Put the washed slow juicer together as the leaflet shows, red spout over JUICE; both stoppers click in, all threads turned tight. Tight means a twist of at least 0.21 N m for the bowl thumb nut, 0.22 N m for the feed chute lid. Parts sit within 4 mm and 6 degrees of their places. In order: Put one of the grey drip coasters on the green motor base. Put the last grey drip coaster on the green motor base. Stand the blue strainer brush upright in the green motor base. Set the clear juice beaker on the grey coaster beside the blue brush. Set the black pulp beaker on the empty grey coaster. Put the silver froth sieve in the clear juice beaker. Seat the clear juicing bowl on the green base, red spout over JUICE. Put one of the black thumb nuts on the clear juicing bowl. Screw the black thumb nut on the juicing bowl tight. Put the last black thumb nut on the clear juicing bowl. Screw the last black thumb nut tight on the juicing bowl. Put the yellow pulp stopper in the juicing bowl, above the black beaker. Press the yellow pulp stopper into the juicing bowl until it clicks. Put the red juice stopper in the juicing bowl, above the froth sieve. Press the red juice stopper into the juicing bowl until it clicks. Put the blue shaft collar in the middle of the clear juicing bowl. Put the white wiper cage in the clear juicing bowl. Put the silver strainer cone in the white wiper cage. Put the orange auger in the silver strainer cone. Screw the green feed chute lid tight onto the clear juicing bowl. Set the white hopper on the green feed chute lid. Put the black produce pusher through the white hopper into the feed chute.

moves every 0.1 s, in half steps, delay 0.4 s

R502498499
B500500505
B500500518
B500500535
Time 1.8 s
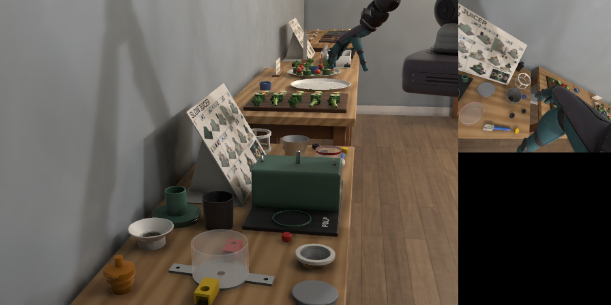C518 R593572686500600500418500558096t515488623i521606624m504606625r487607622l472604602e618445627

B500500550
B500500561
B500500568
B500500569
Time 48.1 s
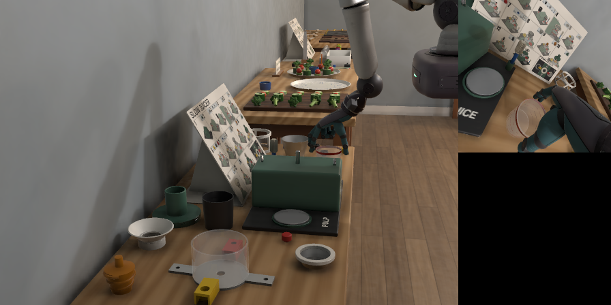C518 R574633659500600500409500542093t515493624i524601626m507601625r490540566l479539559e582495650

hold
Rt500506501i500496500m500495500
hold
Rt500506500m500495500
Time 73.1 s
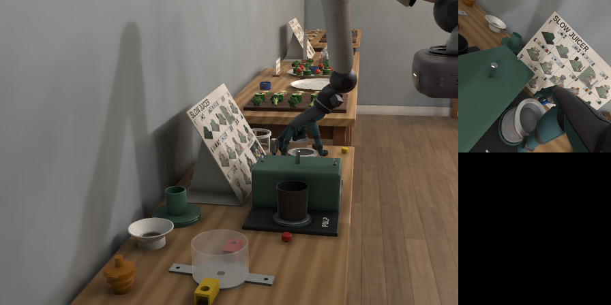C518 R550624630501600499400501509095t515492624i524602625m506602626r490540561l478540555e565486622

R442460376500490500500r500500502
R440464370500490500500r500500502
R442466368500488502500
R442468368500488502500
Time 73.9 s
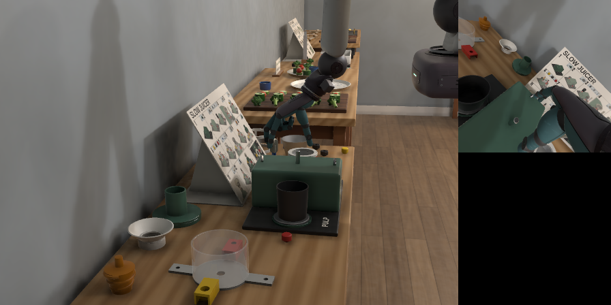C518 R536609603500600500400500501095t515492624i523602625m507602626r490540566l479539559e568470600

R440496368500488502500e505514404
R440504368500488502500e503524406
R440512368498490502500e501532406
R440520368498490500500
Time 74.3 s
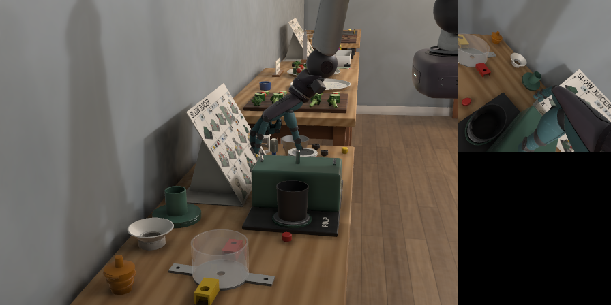C518 R526605582501600500400501496095t515492624i523602625m507602626r490540566l479539559e570468583

R440526368500490500500
R440532372500490500500
R442540372500490502500
R442544374500490502500
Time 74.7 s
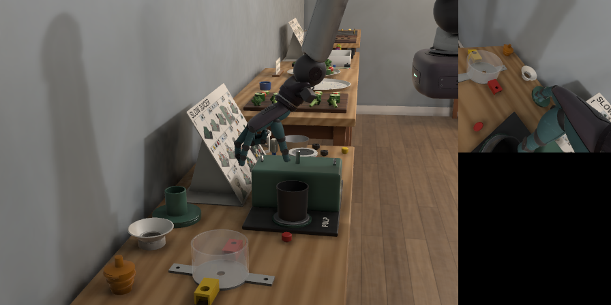C518 R516606561500600500401500489095t515492624i523602625m507602626r490540566l479539559e571470568

R442548376500490502500
R444548376500488502500
R444548376500488502500
R448544382500490502500
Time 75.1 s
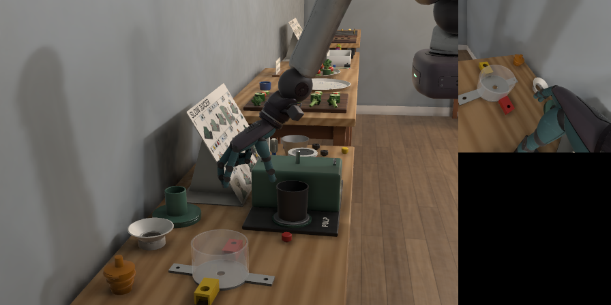C518 R506612540501600500401501484095t515492624i523602625m507602626r490540566l479539559e570479553

R453540393500492502500
R465530417498494500500
R480518451
R491506480
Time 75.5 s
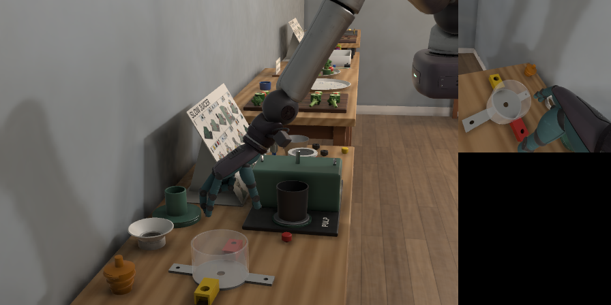C518 R496620520500600500403500478095t515492624i523602625m507602626r490540566l479539559e570493541

hold
R502498500500500502500
hold
hold
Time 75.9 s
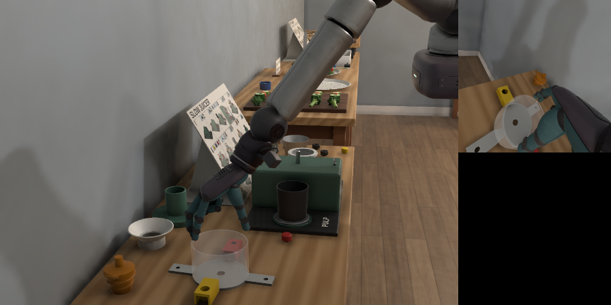C518 R490625507501600500403501475095t515492624i523602625m507602626r490540566l479539559e571506534

hold
hold
hold
R502496504
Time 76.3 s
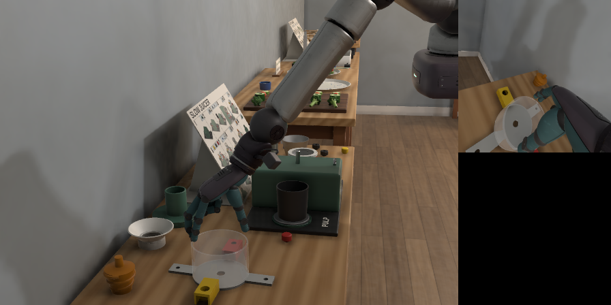C518 R490625507500600500403500475095t515492624i523602625m507602626r490540566l479539559e572507533

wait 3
R502498502
Rt501497499i500505498m500502499r500500501
Rt500488495i499514493m499510495r499502514l500499504
Rt500479488i498521487m498516491r497524541l499506529
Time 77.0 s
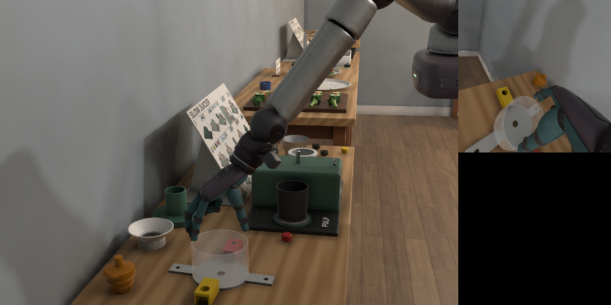C518 R490625507500600500403500475095t515492624i523602625m507602626r490540566l479539559e572506533

Rt499477485i498519486m498523486r496566545l494540545
R502498502t498484488i499516488m498516490r497581526l489578526
Rt500491492i499509493m499513491r500563501l491576500
Rl495546483
Rr501514493l501515488
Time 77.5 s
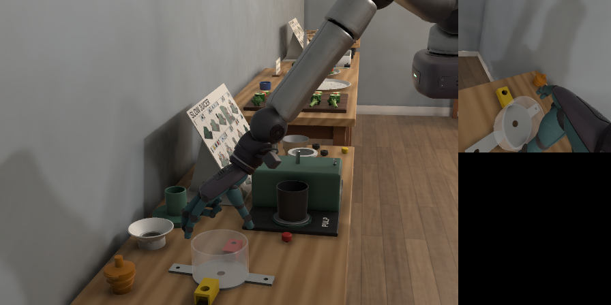C518 R490625507500600500403500475096t515476617i522618617m505614619r488549595l479538577e572506533

R502500502l500508492
R502516502l500505494
R502534504
R502546504
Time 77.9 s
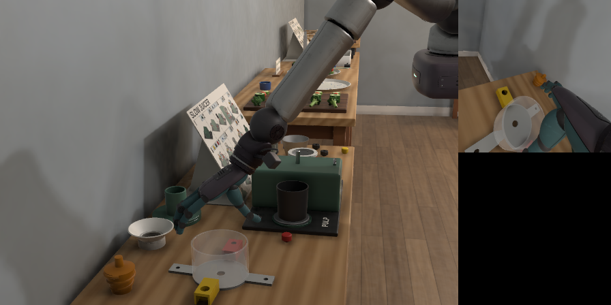C518 R490625507500600500403500475096t515464607i521630607m504630609r487624608l469619590e571506533

R502548502
R502540502
R502528502
R502516502
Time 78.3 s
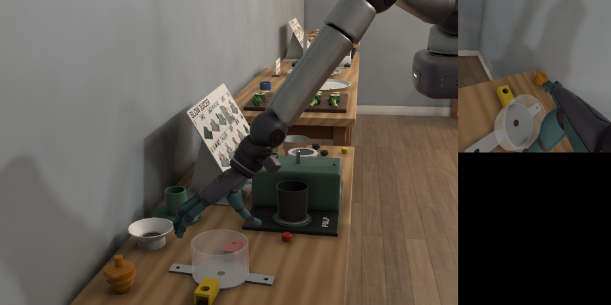C518 R490628507500600500403500475096t515463607i521630607m504631608r487630605l469624585e571508533

hold
hold
hold
Rt500504504i500494505m500495505r500495504l502495506
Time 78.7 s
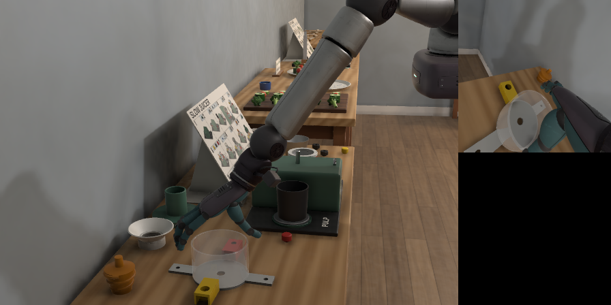C518 R490635507500600500403500475096t515463607i521630607m504631608r487630605l469624585e570515533

Rt500505505
Rt500504504i500494505m500495505r500495504l502495505
Rt500504502i500494504m500494504r500495504l501495505
Rt500503502i500495504m500494504r500496504l501496504
Rt500503502i500495504m500494504r500496504
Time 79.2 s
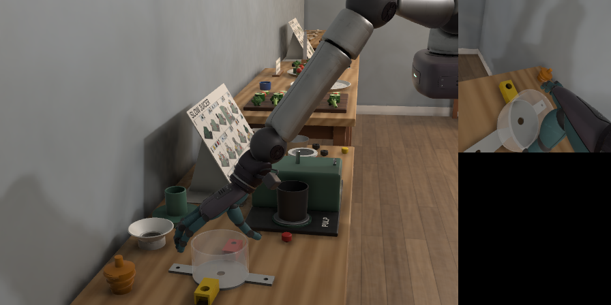C518 R490636507500600500403500475096t515464607i521629608m504630609r487630606l470623586e570516533

Rt500503502i500496503m500495504r500495504l500495504
Rt500503502i500495504m500495504r500494504l500495504
Rt500504502i500494503m500495503r500494504l500495504
Rt500505503i500494503m500494503r500494504l500495504
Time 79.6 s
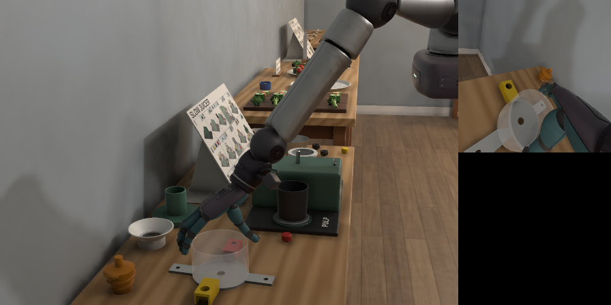C518 R490636507500600500403500475096t515469612i521621614m504622615r487623611l472616593e570516533

Rt500505503i500499500m500494503r500494503l500495503
Rt500501501m500495503r500494503l500494504
Rt500498499m500496503r500494503l500495503
Rt500499500m500501500r500497502l500501500
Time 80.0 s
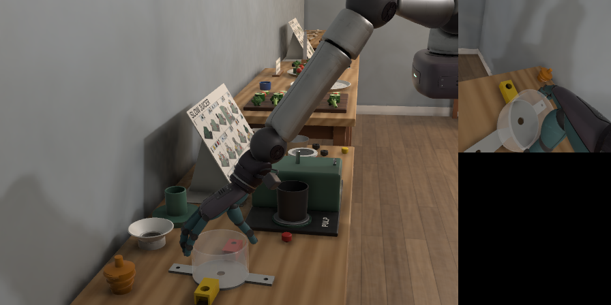C518 R490636507500600500403500475096t515474615i521616618m504616620r487617616l472611598e570516533

Rt500512505i500495502m500498500l500502499
Rt500524508i500489504m500496500
Rt501529508i500486505m500491501
Rt501524505i500485505m500489501
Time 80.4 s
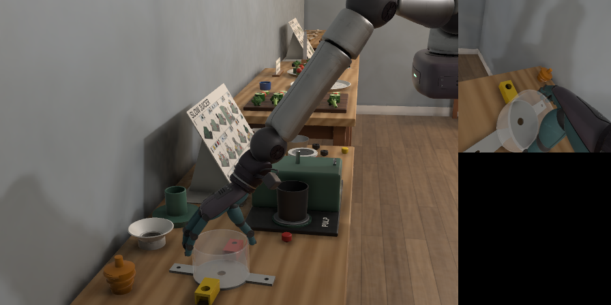C518 R490636507500600500403500475096t515476616i521615618m504611623r488609620l472604602e570516533

R502494504t500524504i499482506m500485502r500498500l500498501
R511472518500498500500t499523504
R521446537i499481507m500484503r500495501
R536420563t497521504r500497501
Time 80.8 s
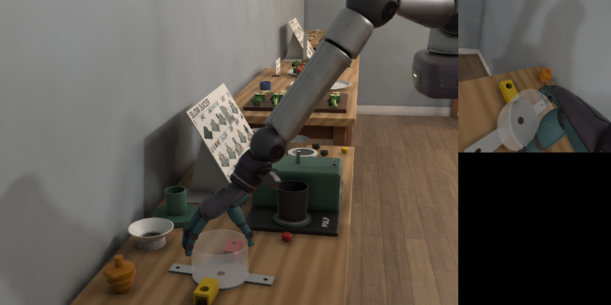C518 R490636507500600500403500475096t515483620i521614619m504612623r488608621l472606601e570515533

R549408583
R557406594500498500500i499479506m501484502r501496501
R559406600
R559406602t496521503i499480506
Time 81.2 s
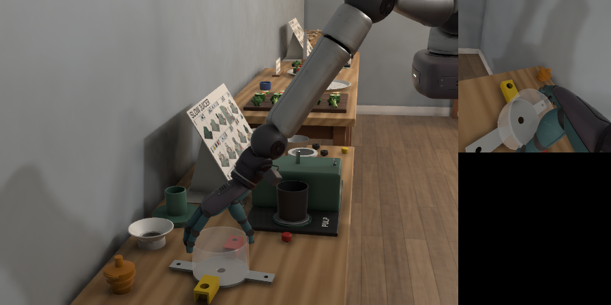C518 R491633509500600500403500474096t517485621i521615618m504612623r487607621l472604602e569511535

R559406602500498498500
R561410604
R561414606500498500500
R566422612500498500500
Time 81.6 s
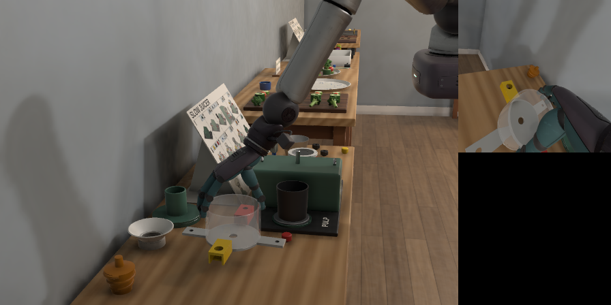C518 R499619523500600500404500473096t516484620i521615619m504612623r487607621l472604602e569491545

R566430614500496500500t495519503i499481506m501483503r501495502
R570442618
R570452622
R572462624500498498500t496519503i498479507
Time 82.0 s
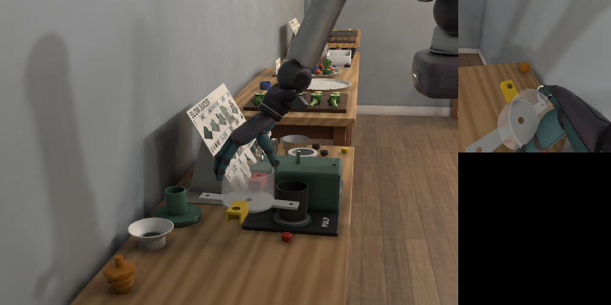C518 R508605540500600500404500473096t516485621i521615619m504612623r487607621l472604602e571473560

R572472626
R574482628500498500500
R574488628500496500500t496518503r501494502
R576494628
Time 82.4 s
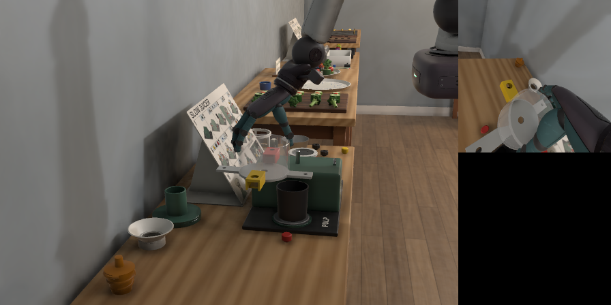C518 R519595558500600500404500471096t515484621i522615619m504613623r488608621l472604602e576461578

R574496624e544492613
R565508608e533502593
R551516584t495517502i498478506m501482502r501494501e518514573
R534518551e505514546
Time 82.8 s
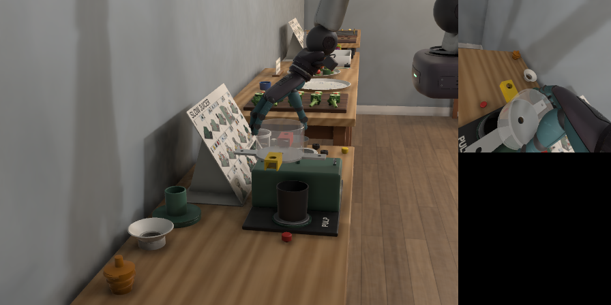C518 R530591578500600500405500470096t515484621i521616619m504613623r488607622l472604602e582456597

Re501510524
R506502508500498500500i498481506
R504500502
hold
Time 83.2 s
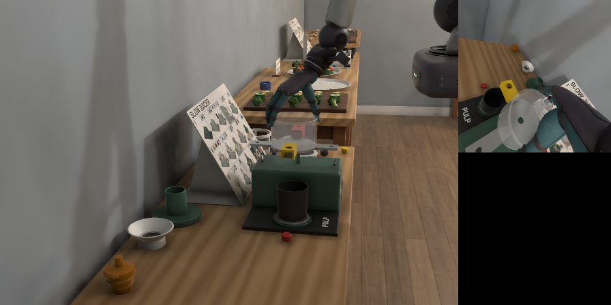C518 R540592596500600500405500469096t515484621i521615619m504612624r488607622l472604602e588456613

R502498502i498478507
hold
hold
R504502502
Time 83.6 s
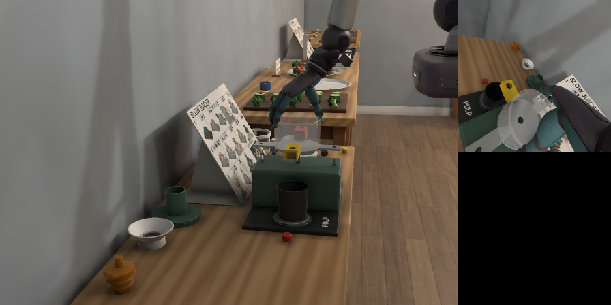C518 R542594599500600500405500468096t515485621i521615619m504612623r488607621l472604602e588457617

R504508502500500498500
R504516502
R502520502t496516503m502481503
R502520500
R504520500
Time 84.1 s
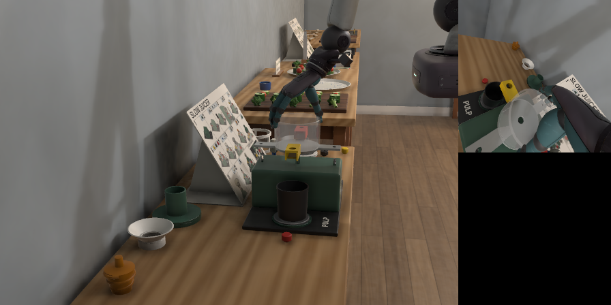C518 R542594600500600500405500468096t515485621i521616619m504612623r488607621l472604602e588457617

hold
hold
R502500500
hold
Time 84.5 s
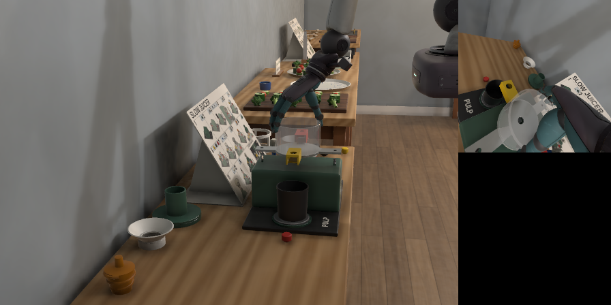C518 R542597600501600500405501468096t515483620i521614619m504611624r488606622l472604602e585459618

hold
R502498500
hold
R502500498
hold
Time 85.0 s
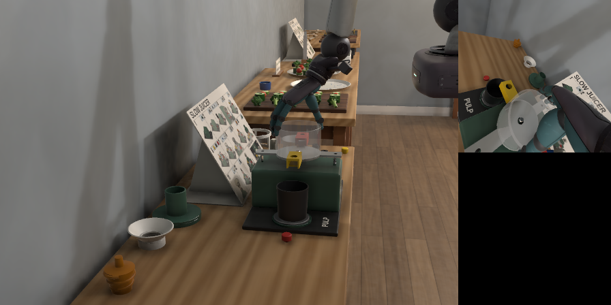C518 R543599600501600500405501468096t515483620i521614619m504611624r488606622l472604602e583461618

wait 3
R502498500500498502500
R502500500
R502510502
R502520502
R502530500t498518503i498478506m501483502r501494502
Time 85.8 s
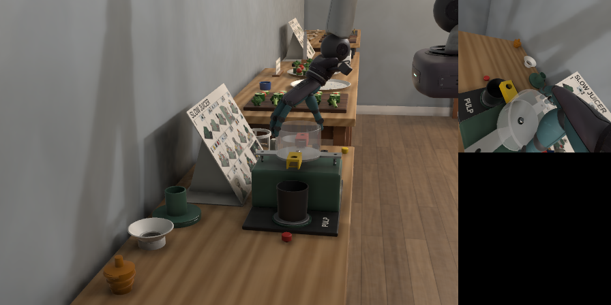C518 R543599599501600500405501468096t515483620i521614619m504611624r488606622l472604602e583461618

R502532500
R502524500
hold
hold
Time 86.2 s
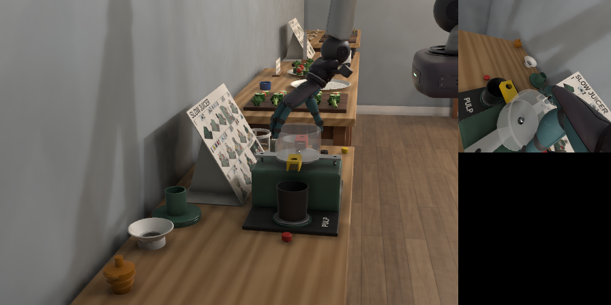C518 R543601600500600500406500467096t515483620i521614619m504611624r488606622l472604602e581463618

Rt496518503i498480506r502495501
hold
hold
R502500500t498509502i499490504m501491502r501497501
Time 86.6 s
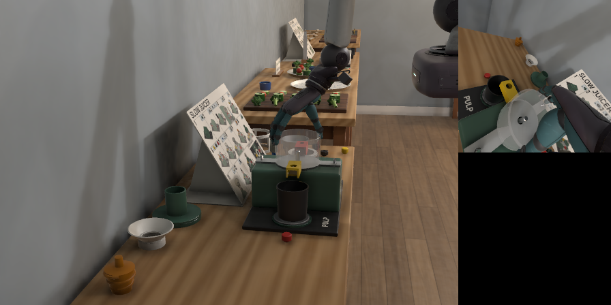C518 R542605600500600500406500467096t516483620i521614619m504611624r488606622l472604602e578467618

Rt500500501i500500501m500500501r499500500
Rt500498499i500502499m500502499r500502499l500502499
Rt500496497i500503497m500504497r500504498l500505497
R502500500500500500500t502495496i500505495m500509492r500511493l500509494
Rt500494496i500506495r500509494
Rt498496498i500501499m500504496r500509494l500505496
Rt498499499i500498502l500505496
R502482506
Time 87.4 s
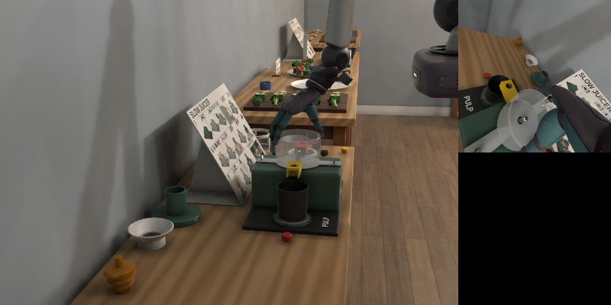C518 R543605599500600500406500467096t516480619i521617618m504614623r488608621l472607601e577467618

R504450516500502500500m500499501
R513438544
R525452585500506500500i500499500m500499500e580462554
R532478613500506500500e572486576
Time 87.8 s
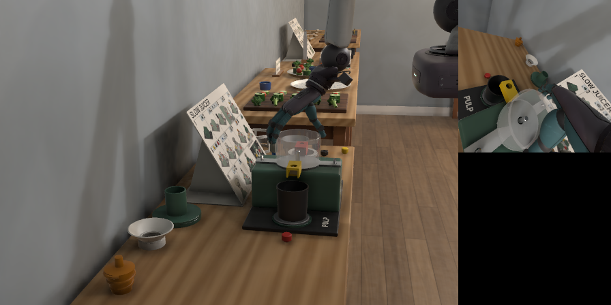C518 R542605599500600500406500467096t515474615i521621615m504621617r488619614l472614595e577467618

R532496621498508500500e562502578
R527500597e548506563
R518500557e529504537
R511500524e513502518
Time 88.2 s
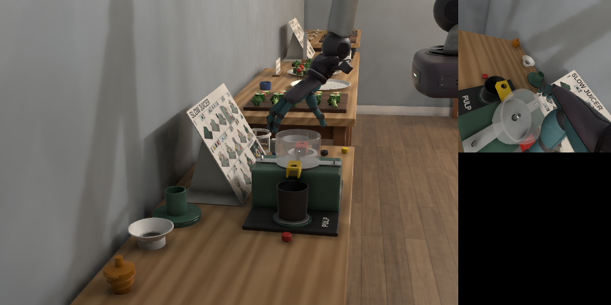C518 R544598605500600500405500468096t515475615i521619616m504620618r488620614l472616593e586460622

Re504500506
R502500500502500500500
hold
R502498500
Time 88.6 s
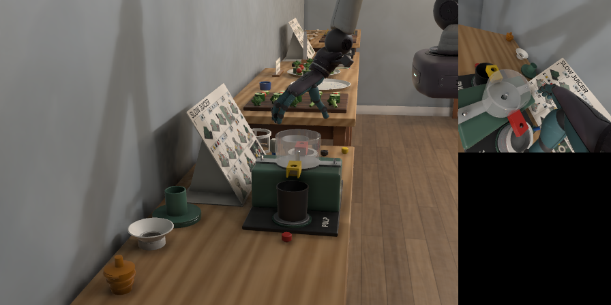C518 R548597621500600499404499471096t515475615i521618616m504619617r488620614l472616593e595461632

hold
Rt500501502i500499502m500499501r500498501
Rt502505504i501495505m501496503r499481504l500492506
Rt501509506i502490507m501492506r500438493l502463513
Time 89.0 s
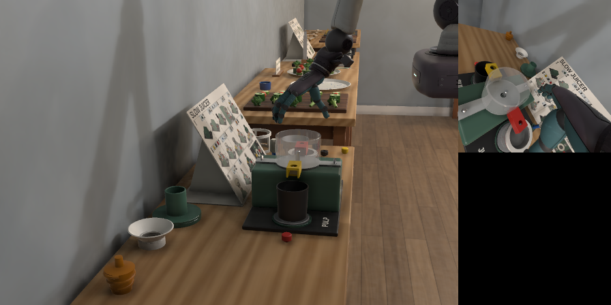C518 R548598622500600500404500471096t515475615i521619616m504619617r488620614l472616593e595461633

Rt502511506i502488506m502489507r502426466l506431497
Rt500509504m501491505r503445450l507433465
Rt499506502r502480462l505460456
Rr501496482l502491468
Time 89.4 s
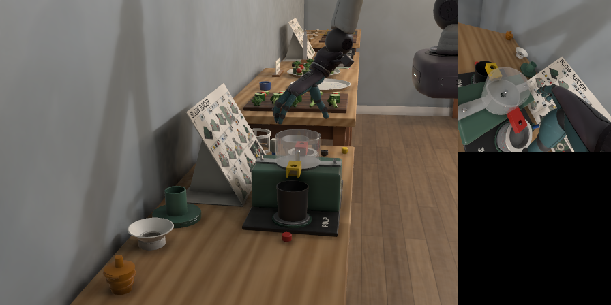C518 R548597622500600500404500471096t516477618i522617619m505617619r487608617l472611597e595461633

Rr500499495l500500491
Rr500500498l501500498
Rr500500498l500500498
Rl501500498
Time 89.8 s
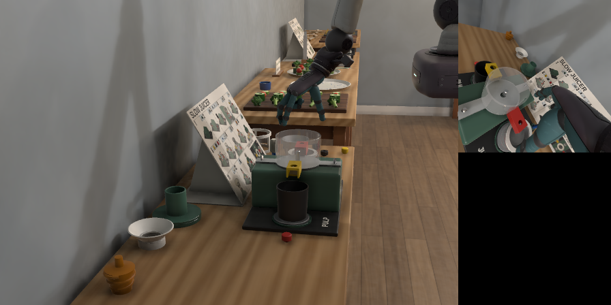C518 R548597622500600500404500472096t516488623i523606624m506607625r490541570l478538567e595461633

R506502514t499516501i500485501m500489500l500501498
R513510544500502500500t499517501i500483501m500487500
R522518579500504500500t500515501i500486501m500488500
R529526611500508500500t500513500i500487500m500488500
R536528627500508500500t500514500i500487500m500488500
R538530635500508500500t500507500i500488500m500488500
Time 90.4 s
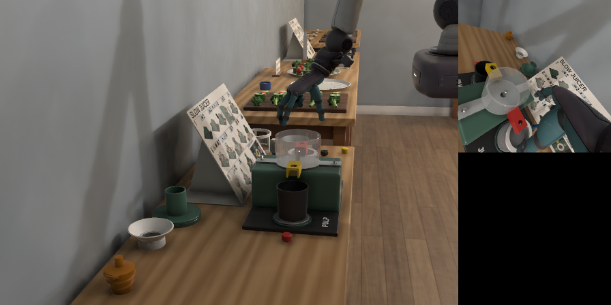C518 R548598623500600500404500471096t515491624i523603625m506605625r490540566l479539560e595461633

R538530635500508500500t500504500i500495500m500488500
R538532635500508500500t500502500i500497500m500495500
R538532635500508500500m500495500
R538532635500508500500t500499500i500499500m501500500
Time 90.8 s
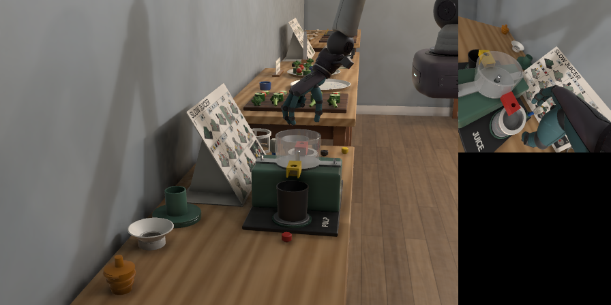C518 R552601637500600500403500475058t515512624i523582625m506587625r490540566l479539560e599465641

R538530635502508500500t501509499i500495499m500494499r500500499l500500499
R538530635502508500500t500502500i500499500m500499500r500501500l501500500e509554544
R538530635502508500500t501511498i500495499m500495499r500500499l500500499e511560546
R538530635500508500500t499498501i500502501m500501501r500500501l500500501e511564546
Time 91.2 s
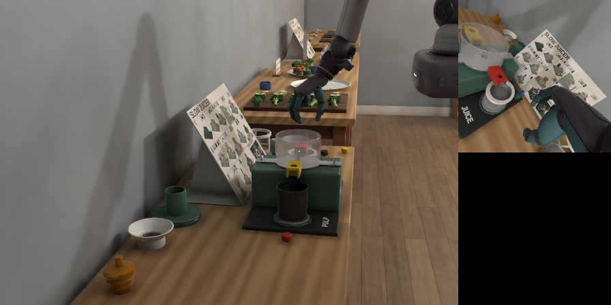C518 R558607662500600499402500479045t515516624i523576625m506577625r490540566l479539560e602473651

R538530635500508500500t500497500e509570544
R536530635502508500500e511576544
R536532633502508500500m500501500e511582542
R536534633502508500500e517588541
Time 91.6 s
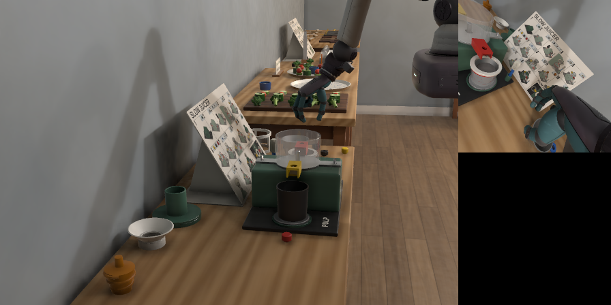C518 R564611681500600500401500483037t515521624i523573625m506574625r490540566l479539559e603480656

R536546623
R529570607502506500500
R522590579
R513600546
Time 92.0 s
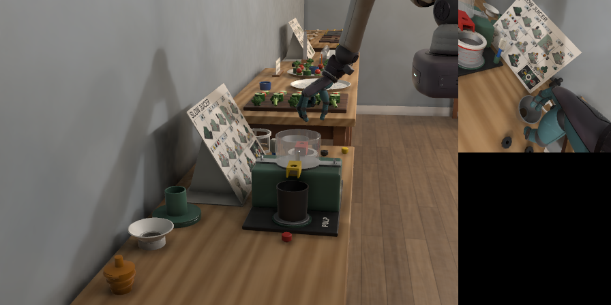C518 R569617703500600500401500488041t515518624i523575626m506575626r490540566l478539560e605491663

R507586520
R502554504
hold
R502506498
